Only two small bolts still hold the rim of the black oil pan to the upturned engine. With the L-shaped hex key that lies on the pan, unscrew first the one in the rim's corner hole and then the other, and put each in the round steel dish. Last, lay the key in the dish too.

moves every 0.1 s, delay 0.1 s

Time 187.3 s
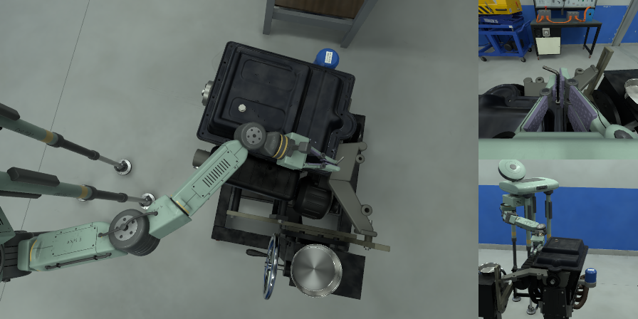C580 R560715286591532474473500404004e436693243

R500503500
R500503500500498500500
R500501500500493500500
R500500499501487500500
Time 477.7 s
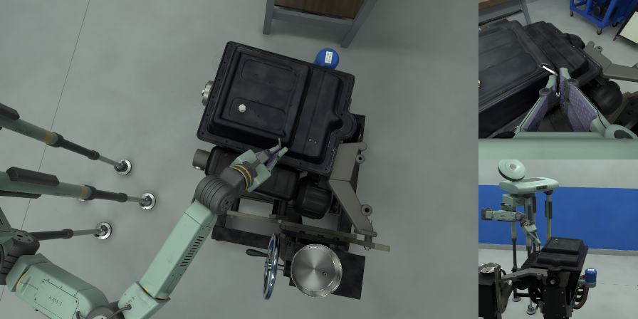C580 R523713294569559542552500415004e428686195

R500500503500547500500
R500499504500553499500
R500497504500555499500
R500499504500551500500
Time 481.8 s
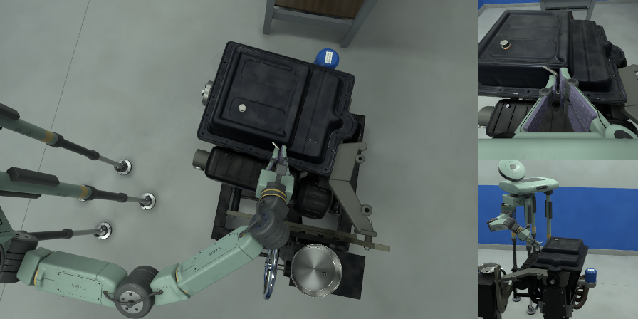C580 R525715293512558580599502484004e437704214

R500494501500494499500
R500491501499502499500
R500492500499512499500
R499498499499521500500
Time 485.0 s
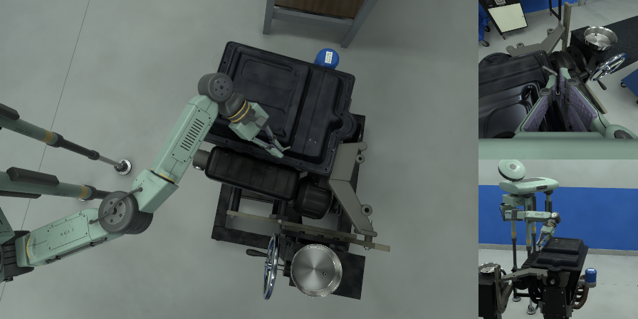C580 R523715297565558450439500421004e432688254

R500501499500490501500
R500500498501484501500
R500500498500478500500
R500500498500473500500
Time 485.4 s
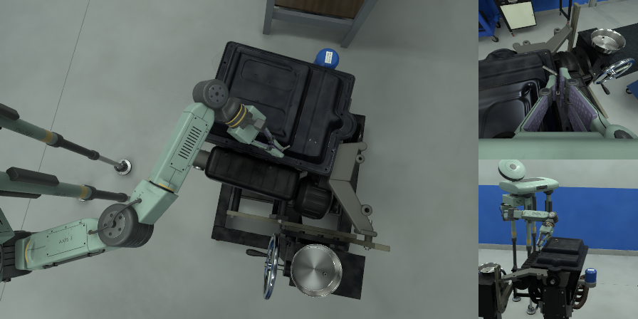C580 R523715296572558462454500411004e434684238

R500500497500471500500
R500500497500470501500
R500500498500469501500
R500501498499470500500
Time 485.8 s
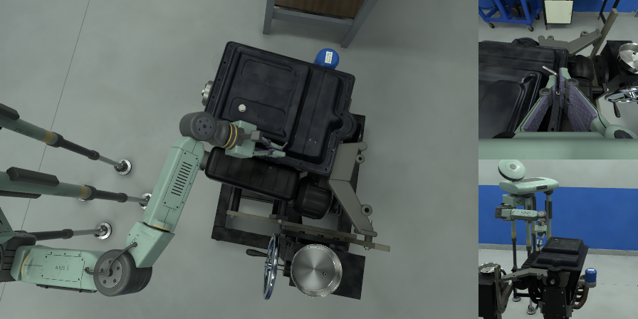C580 R523715295581558496495501400004e433683214

R500501498499469500500
R501501498500469501500
R501501498500469501500
R501501498500469500500
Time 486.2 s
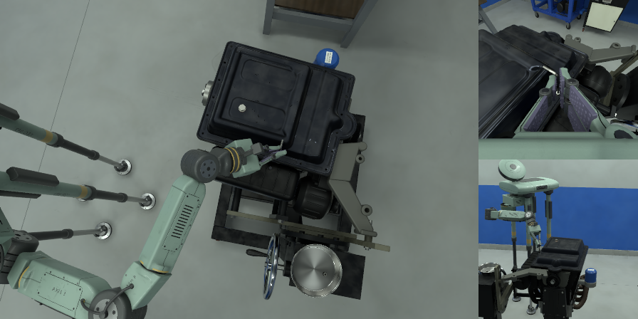C580 R523715295575558532539501408004e430688197

R502500498500469500500
R503500498500469500500
R503500499500469500500
R503500499500470499500
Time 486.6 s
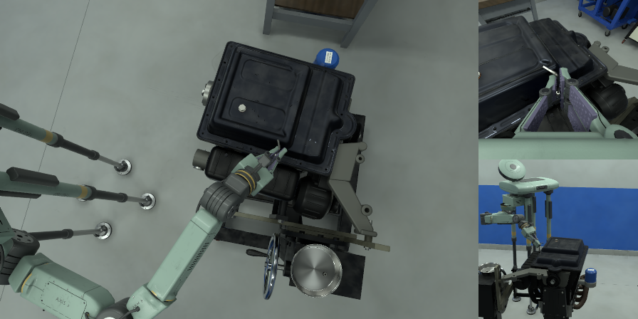C580 R524715294552559562576501435004e431700193

R504500499500470499500
R504500499500471499500
R503500500501474499500
R502500500501480499500
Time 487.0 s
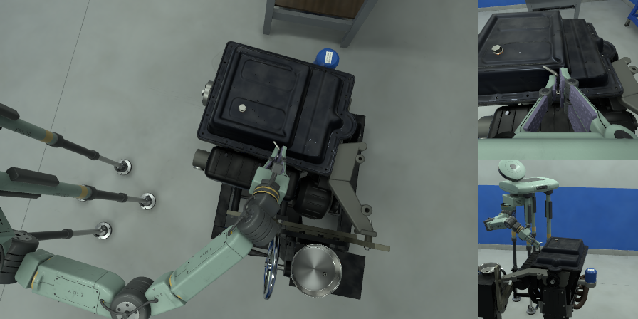C580 R525715293521559578596501473004e436705208

R502499501500485499500
R501496501500492499500
R501492501500499499500
R500492500500508499500
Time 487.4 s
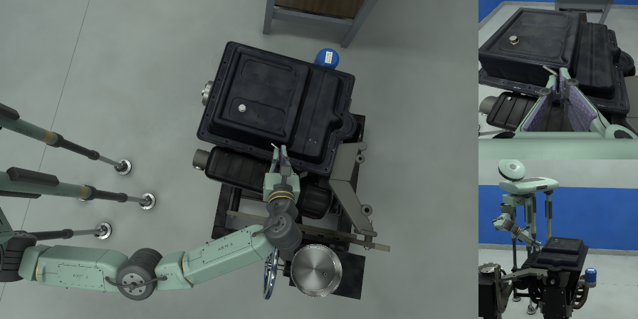C580 R525714293507558581600501491004e437702218

R499496500499516500500
R499498499500524500500
R498498500500530500500
R496499501500533500500
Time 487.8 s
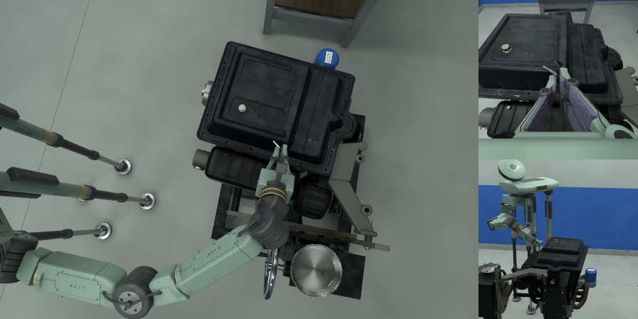C580 R525712293529558576593500464004e433703199

R496500502500533500500e484461474
R496501502500533500500e485452488
R497501502500532500500e491461503
R498500502500531501500e501484514
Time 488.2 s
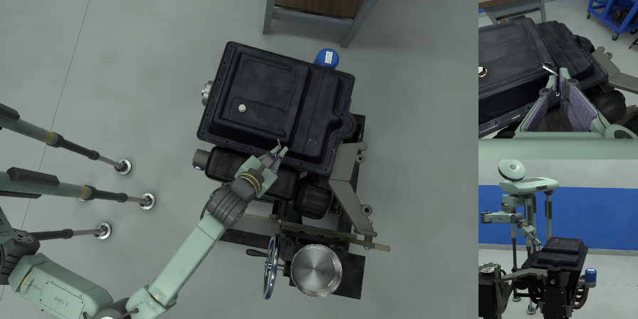C580 R524712294561558554566499425004e428687193

R499500503500536501500e511503528
R500500503500546500500e517506550
R500499505500553499500
R501498504500555499500
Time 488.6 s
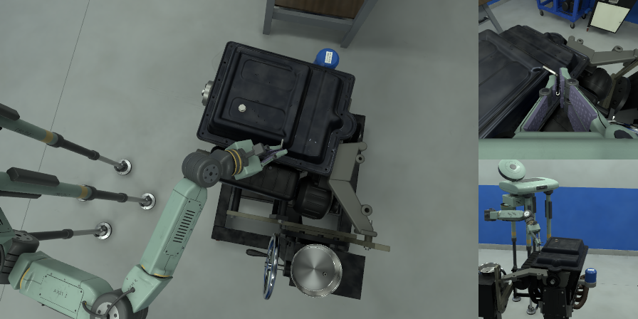C580 R523713295580559512514500401004e434686213

R500498503500551500500
R499500503500542500500
R498501503499531500500
R498502501500519500500
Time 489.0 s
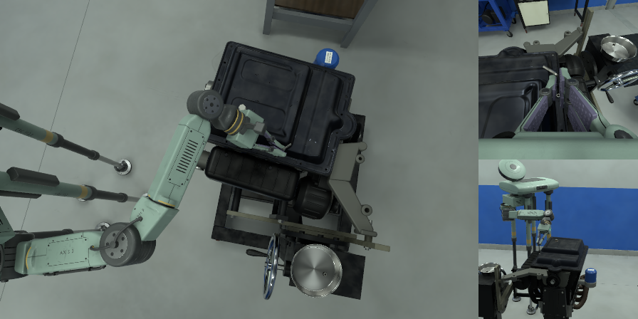C580 R524712296571558460450500413004e433687248

R498502501500510501500
R499502499500504501500
hold
hold
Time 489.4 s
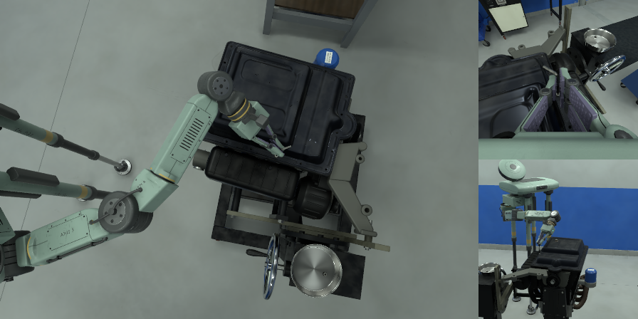C580 R523712297564558450439500421004e432688254

R500503500
R500505500
R500505500
R500504500
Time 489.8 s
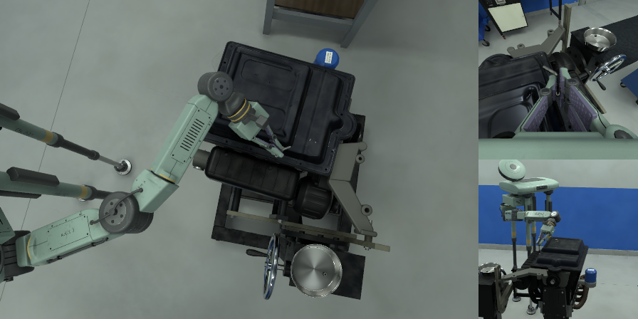C580 R523714297564558450439500421004e432689254

R500503500
R500503500
R500502500500496500500
R500501499500490500500
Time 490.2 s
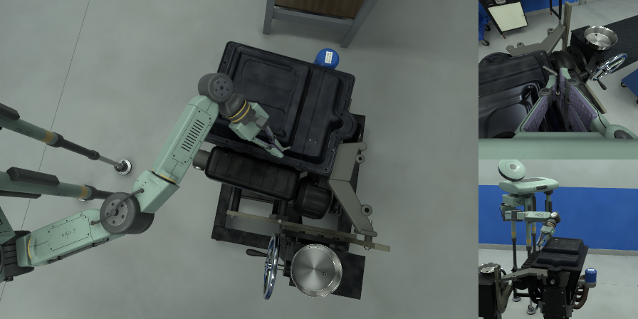C580 R523715297565558451439500421004e432689252

R500501498500483501500e507489460
R500501498500478501500
R500501498500474500500
R500501497500471500500
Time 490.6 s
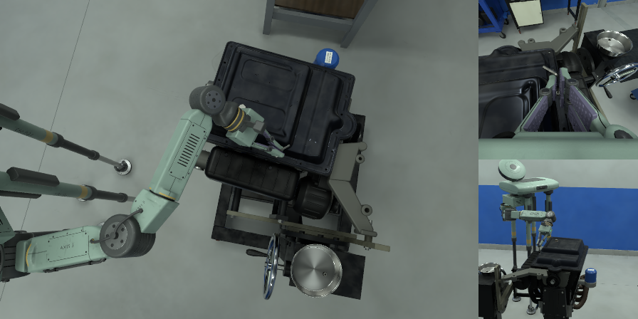C580 R523715296576558470463500407004e434685232

R500501497500470501500
R501501498500469501500
R501501498500469500500
R501501498500469500500
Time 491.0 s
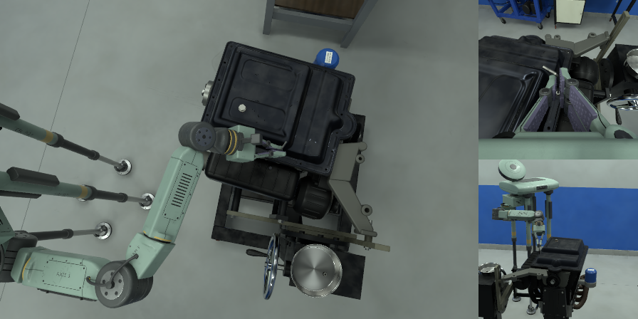C580 R523715295581559505506501400004e433686209

R501501498500469500500
R501501498499470500500
R501501498499469500500
R502501498500469500500
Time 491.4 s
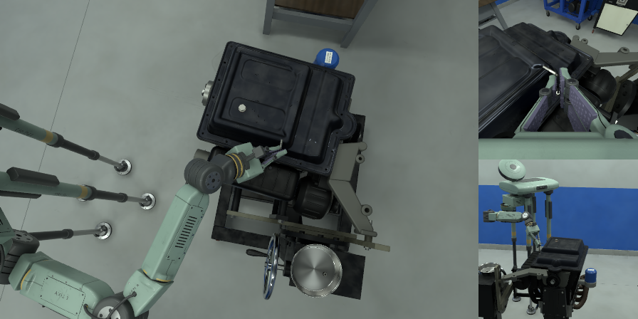C580 R523715294571558540549500413004e430693194

R503500498500469500500
R503500498500470500500
R503500499500470500500
R503500499500470499500
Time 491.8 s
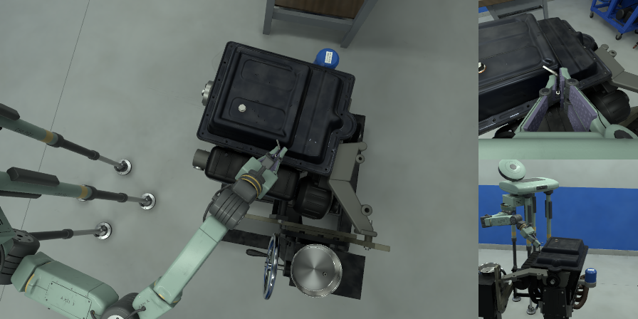C580 R524715293545559567582501443004e432704195

R503500499500471499500
R503501500500474499500
R502501500500479498500
R502500501500485498500
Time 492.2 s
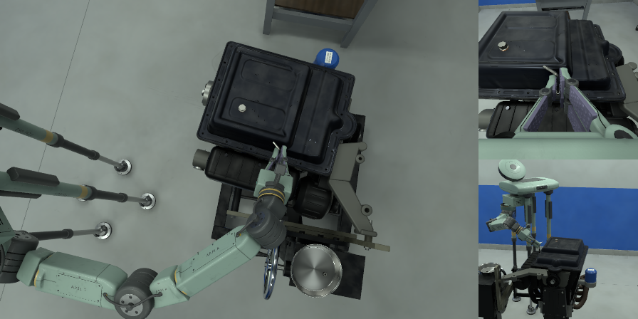C580 R525715293515558580598502481004e437705212

R501496501500492499500
R501492501500499499500
R500491500500508499500
R500496499500516500500
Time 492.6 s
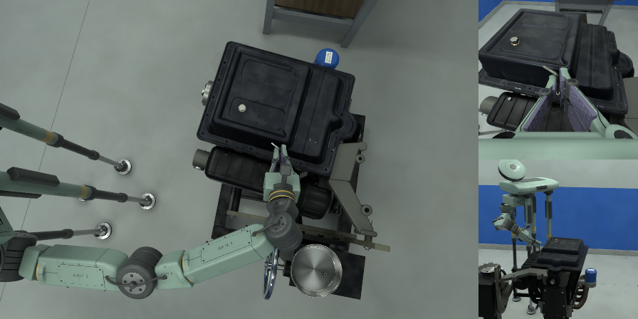C580 R525712293509558581599500489004e437703215

R499499500500524500500
R498499501500530500500
R496499501500534500500
R496499501500534500500
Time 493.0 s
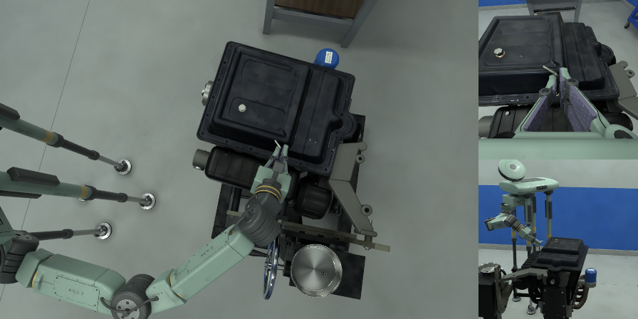C580 R525712293538559572589500454004e432701196

R496501502500533500500
R496501503500531501500e494465504
R497500502501532501500e502486514
R499500503500538501500e511499531
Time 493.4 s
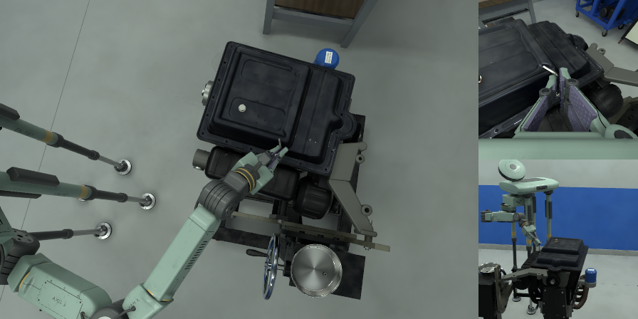C580 R523712294566559546557500418004e429689195

R500500503500547500500
R500499504500553499500
R500498504500555499500
R500499504500552500500
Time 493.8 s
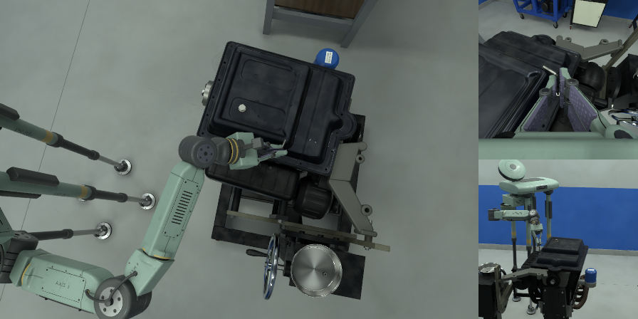C580 R523712295581558496494500400004e434684222

R499500504499543500500
R498500502499530500500
R498501500500518501500
R499502500500509501500
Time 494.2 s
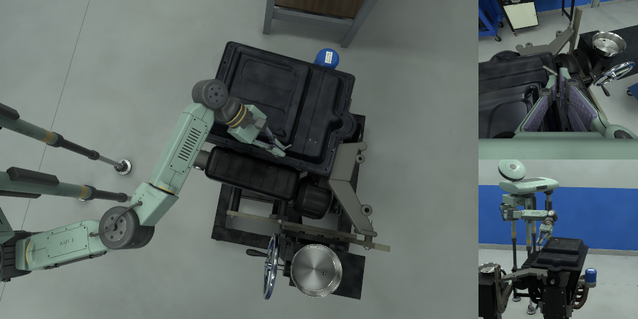C580 R524712297567558454443500418004e432687252

hold
R499501500500501500500
hold
hold
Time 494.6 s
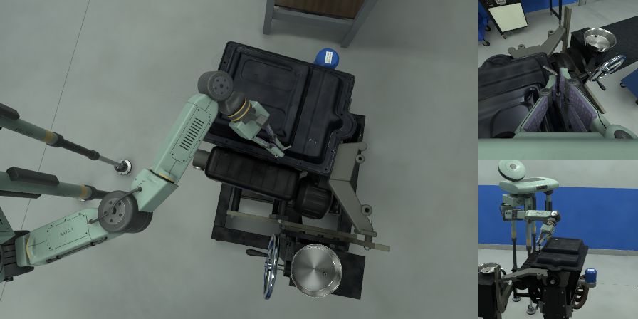C580 R523712297564558450439500421004e431687254

R500503500
R500505500500500501500
R500505500
R500504500
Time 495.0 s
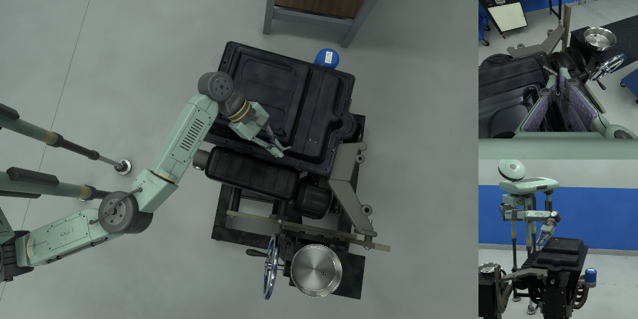C580 R523714297564559450439500421004e432688254

R500504500
R500504500
hold
hold
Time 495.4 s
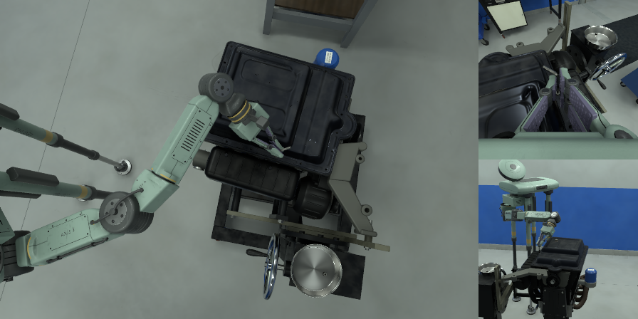C580 R523715297564559450439500421004e432688254

R500501499500496501500
R500501499500490501500
R500501498501483501500
R500501498500478500500e506489449
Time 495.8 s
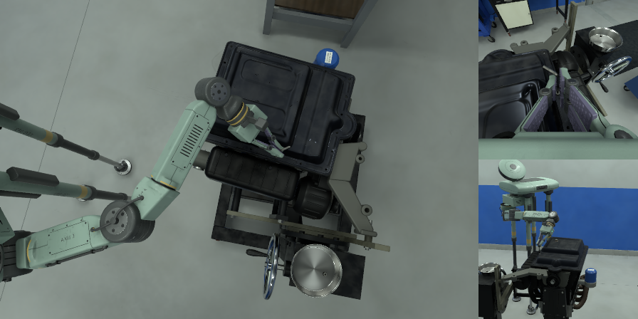C580 R523715296570559460450500413004e434687244

R500501498500474500500
R500501498500471501500
R500501497500469501500
R500501497500469500500
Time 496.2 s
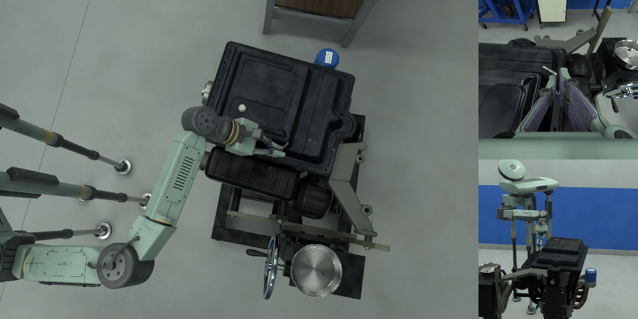C580 R523715296580559491489500401004e434684220

R501501498500469500500
R501501498500469501500
R501501498499469501500
R501501498499469500500
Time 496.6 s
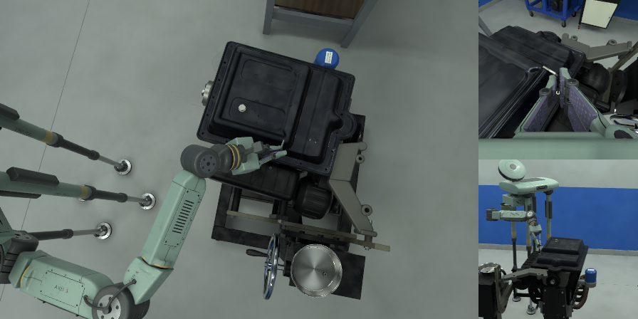C580 R523715295576559528534500406004e431688200

R501501498500469500500
R502501498500469500500
R502500498500470500500
R502500498500469500500
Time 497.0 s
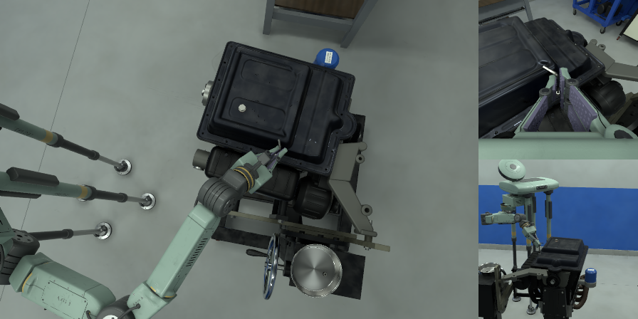C580 R524715294556560558572501430004e430698193

R503500498500469499500
R504500499500470499500
R503500500500471499500
R503501500500474499500
